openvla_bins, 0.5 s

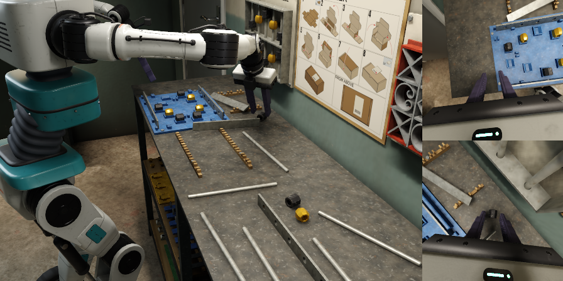R 166 -101 1380, 22 70 68, 85 21 -48, 42. L -235 -251 1615, 38 78 50, 29 41 -86, 36. Base. Camera 552, -2 -90 -43

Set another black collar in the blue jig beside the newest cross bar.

131 137 137 128 129 126 83 128 128 128 128 128 128 71 128 128 128
